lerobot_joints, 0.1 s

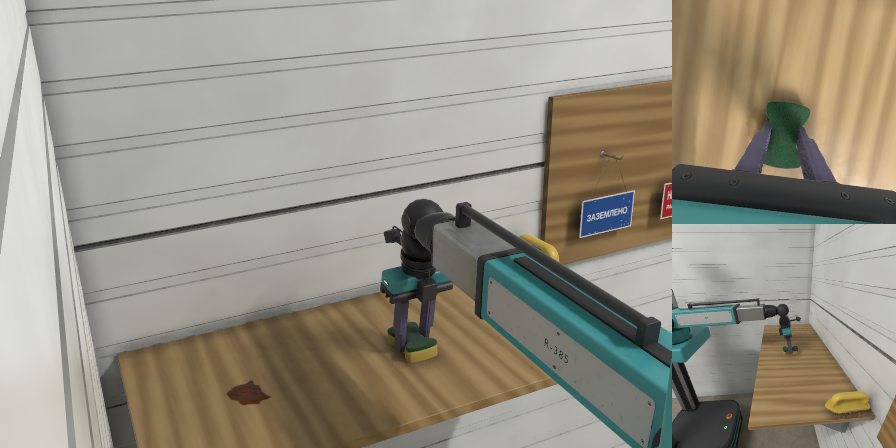R joints 2 93 127 1 -83 -2, 740 -22 19, 17 0 -99, 1 -100 0, 41. Torso joints 679. Camera -279 533 691, 87 -35 -34, -39 -92 -5
{"j1.pos": 1.9, "j2.pos": 93.0, "j3.pos": 126.5, "j4.pos": 0.5, "j5.pos": -83.3, "j6.pos": -2.4, "grip.pos": 32, "t1.pos": 679.0}

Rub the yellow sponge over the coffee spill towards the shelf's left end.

{"j1.pos": -2.1, "j2.pos": 92.8, "j3.pos": 129.0, "j4.pos": -0.4, "j5.pos": -83.0, "j6.pos": 1.7, "grip.pos": 31, "t1.pos": 678.8}
